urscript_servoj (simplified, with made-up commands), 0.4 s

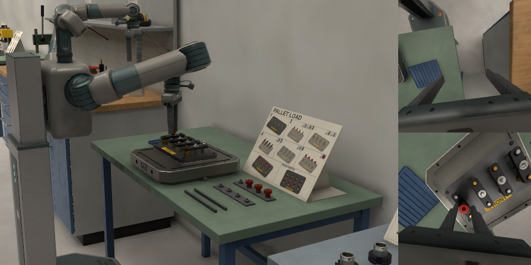R joints 114 35 -111 126 -78 73 130, 473 -138 150, 0 0 -100, -70 -71 0, 39. L joints -22 132 29 89 128 -91 18, 540 469 393, 0 0 -100, 0 100 0, 128. Torso joints 624. Base. Camera -513 -2217 703, 46 86 -24, 88 -47 0
right: servoj([1.9977, 0.6073, -1.9440, 2.1983, -1.3560, 1.2761, 2.2733])
right: rq_move(178)
left: servoj([-0.3825, 2.3048, 0.5073, 1.5457, 2.2417, -1.5924, 0.3125])
left: rq_move(0)
set_torso([0.624])
set_base([0.000, 0.000, 0.0000])

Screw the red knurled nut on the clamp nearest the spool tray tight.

right: servoj([1.9322, 0.6258, -1.8604, 2.1944, -1.3758, 1.3459, 1.2269])
set_base([0.000, 0.000, 0.0001])
